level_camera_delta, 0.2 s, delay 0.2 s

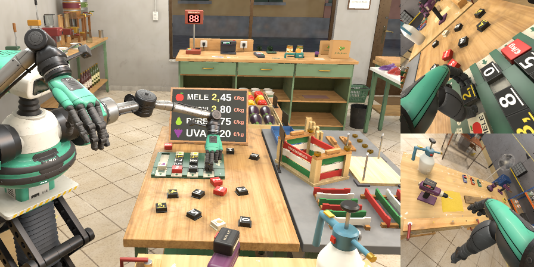R -249 313 818, 0 100 0, 82 0 -58, 96, tips 15 -12 123, 21 106 124, 4 106 125, -13 107 122, -28 104 102. L 50 745 1606, -3 100 -1, 0 1 100, 49, tips 15 -15 124, 24 -79 125, 6 -79 126, -10 -40 66, -21 -39 60. Base. Camera 775, 1 35 94, 100 -2 0

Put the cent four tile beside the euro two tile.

R500500500 L498469492500492500501t500501501i500499500m500499500r500500500l500500500 B500500500
